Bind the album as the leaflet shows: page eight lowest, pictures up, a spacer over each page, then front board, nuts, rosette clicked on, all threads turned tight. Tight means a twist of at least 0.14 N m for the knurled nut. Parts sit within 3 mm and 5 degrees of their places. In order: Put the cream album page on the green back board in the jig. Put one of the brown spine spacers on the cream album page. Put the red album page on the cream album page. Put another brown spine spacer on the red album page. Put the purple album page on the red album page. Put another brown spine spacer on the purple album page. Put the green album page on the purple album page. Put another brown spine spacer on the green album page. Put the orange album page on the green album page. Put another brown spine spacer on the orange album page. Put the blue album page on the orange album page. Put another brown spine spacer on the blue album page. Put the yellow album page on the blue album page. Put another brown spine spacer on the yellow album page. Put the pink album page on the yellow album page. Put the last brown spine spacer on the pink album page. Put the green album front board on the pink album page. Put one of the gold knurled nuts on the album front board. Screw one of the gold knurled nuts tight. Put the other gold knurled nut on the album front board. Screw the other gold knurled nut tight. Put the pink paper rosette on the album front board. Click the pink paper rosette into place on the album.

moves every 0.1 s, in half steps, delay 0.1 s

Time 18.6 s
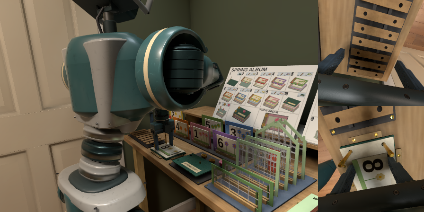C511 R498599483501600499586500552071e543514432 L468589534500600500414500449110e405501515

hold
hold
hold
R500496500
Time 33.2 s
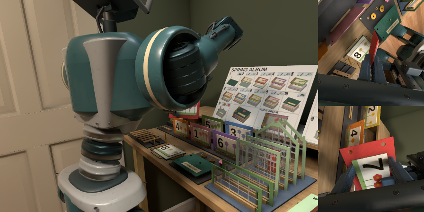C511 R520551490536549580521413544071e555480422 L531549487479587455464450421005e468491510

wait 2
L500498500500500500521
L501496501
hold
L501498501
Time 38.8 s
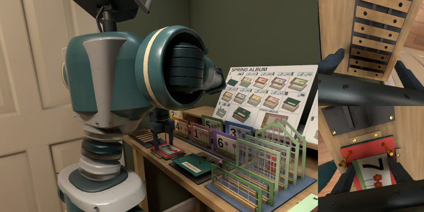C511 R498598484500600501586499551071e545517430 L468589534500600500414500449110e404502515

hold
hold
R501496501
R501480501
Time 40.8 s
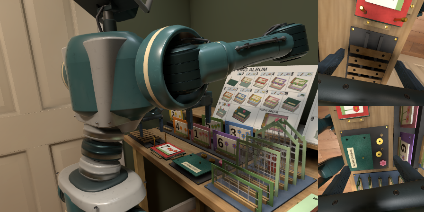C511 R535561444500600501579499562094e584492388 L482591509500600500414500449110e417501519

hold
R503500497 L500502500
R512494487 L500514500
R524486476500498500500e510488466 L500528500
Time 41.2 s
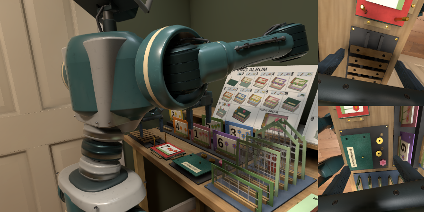C511 R536561444500600501579500562094e584492388 L483591510500600500414500449110e417501519

R542476460500496500500e515484438 L500532500
R552470445500496500500e520484413 L500530500
R560466436499494501500 L500524500
R562464435497494500500 L500516500
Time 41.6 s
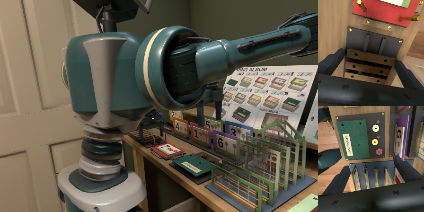C511 R546556434500600501577499564094e587489375 L482598510500600500414500449110e419504519

R563464436499494499500 L500508500
R563466433500494500500 L500502500500500500480
R563464433500494500500 L500500500
R562464435497494500500 L500502500
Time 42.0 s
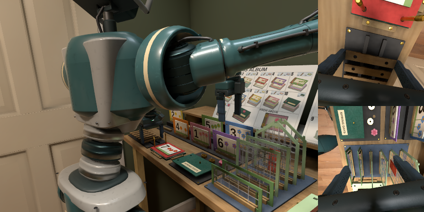C511 R560548419500600501574500568094e588489352 L482600510500600500414500449105e420505519

R562466437497494500500
R558470442499494499500 L500498500
R546476455 L500480500
R531482469500498500500 L500458500
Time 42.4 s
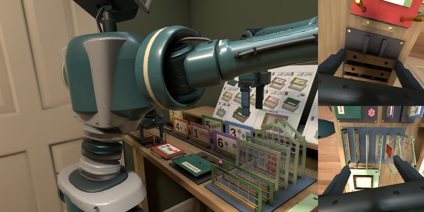C511 R572541406500600500571500571094e584492333 L482599510500600500414500449104e420505519

R518490484 L503438494
L509432484
R500500500499500499500 L522450463
L533472446e537484507
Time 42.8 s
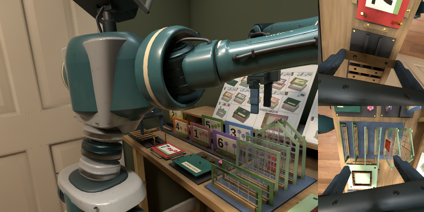C511 R575539403500600500570500571094e582494328 L484586507500600500414500449104e417500519

L533486446e546488506
Re500494500 L526494456e540494501
L513498474
hold
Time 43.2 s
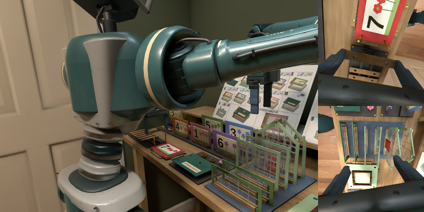C511 R575539403500600500570500571094e582493328 L490583497500600500414500449104e425498520

hold
hold
L509504487
L517510472
L516510474
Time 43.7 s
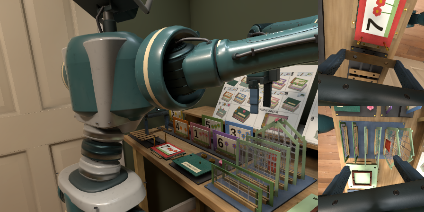C511 R575539403500600500570500571094e582492328 L491583495500600500414500449104e427498520

L510506482
L504506493
L501510499
L500514500
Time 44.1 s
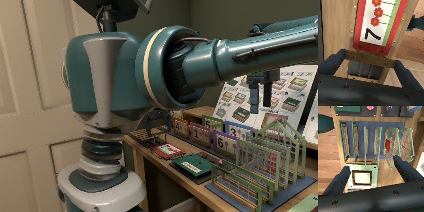C511 R575539403500600500570500571094e582492328 L493585491500600500414500449104e432499520

L500516500
hold
hold
L500500500
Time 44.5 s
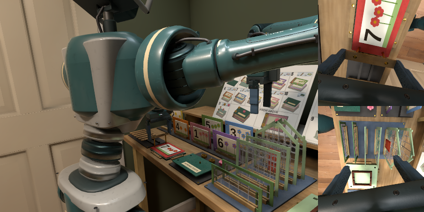C511 R575539403500600500570500571094e582492328 L493588491500600500414500449104e433501520

hold
L500504500
L500520500
L500536500
L500544500
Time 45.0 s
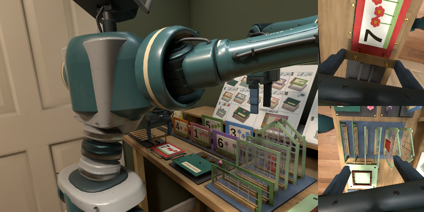C511 R575539403500600500570500571094e582492328 L493591491500600500414500449104e433502520

L500542500
L500534500
L500524500
hold
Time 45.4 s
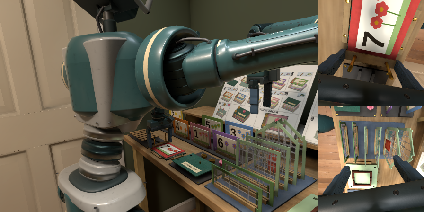C511 R575539403500600500570500571094e582492328 L493599491500600500414500449104e435507520

L500504500501500499510
hold
L499504499
Le503498500
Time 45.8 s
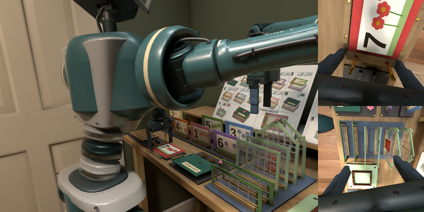C511 R575539403500600500570500571094e582492328 L494599491500600500414500449110e436507520

L497500497
L497484497
L499462499500498500460
L501434499500498500460
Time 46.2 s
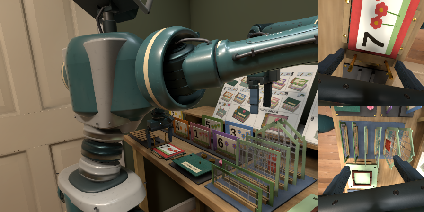C511 R575539403500600500570500571094e582493328 L493597491500600500414500449110e436506520

L507418493500500500460
L523418472500500500460e515458498
L540428453500500500460e548460495
L551438441500502500460
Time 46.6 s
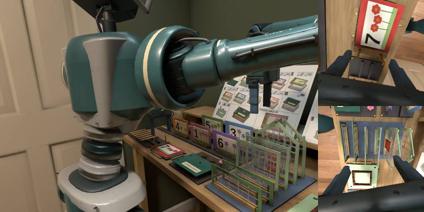C511 R575539403500600500570500571094e582492328 L497580487500600500414500449077e434498520

L555446436499500499460
L560460433497500497467
L567474431496500496500
L571488430494500495500e585496472
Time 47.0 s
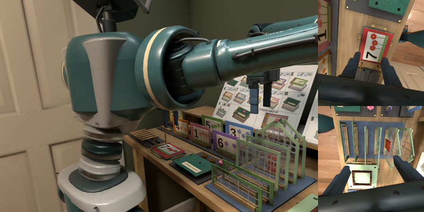C511 R575539403500600500570500571094e582492328 L510570473502600499414501449041e450493517

L574496427493500493500
L574498427493500493500
L574500427493500493500
L577500427493502493500
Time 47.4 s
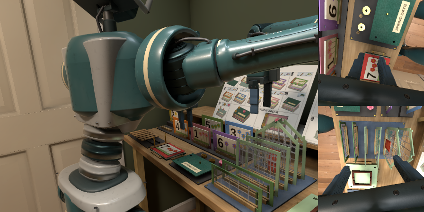C511 R575539403500600500570500571094e582492328 L526569457506600494414502449030e468493510

L577500427494502492500
L574498430494500492500
L567498434493500493500
L553500448494500495500
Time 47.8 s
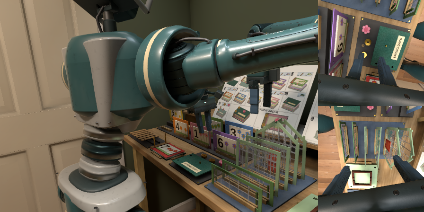C511 R575539403500600500570500571094e582492328 L542569441510599490414504449030e484497499

L538500464
L520498481498500496500
hold
hold
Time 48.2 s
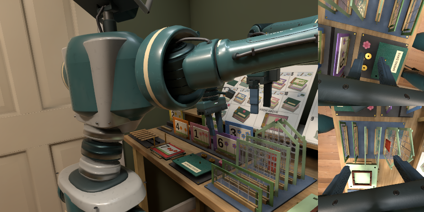C511 R575539403500600500570500571094e582492328 L549568434513598487414505449030e490499493

hold
L515502516500500500496
L533504532
L552506550
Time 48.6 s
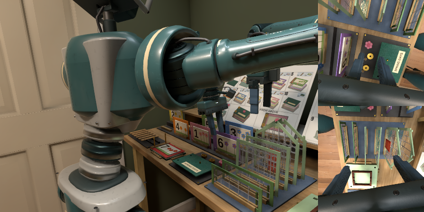C511 R575539403500600500570500571094e582492328 L552569437513598487414505449027e490499493

L565508559
L558518552
L540528536500500500500
L521542522
